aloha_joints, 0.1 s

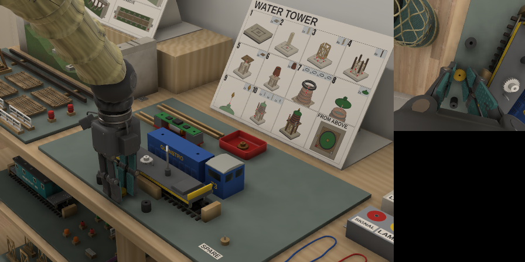R joints 145 0 39 110 -29 -46 123, 611 92 33, -1 0 -100, 93 37 -1, 24. Torso joints 439. Camera 393 -1005 734, 29 84 -46, 94 -33 -1
[2.535, -0.003, 0.676, 1.921, -0.512, -0.796, 2.150, 0.22, 0.439]

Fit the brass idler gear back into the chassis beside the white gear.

[2.543, 0.000, 0.680, 1.920, -0.507, -0.805, 2.147, 0.18, 0.439]
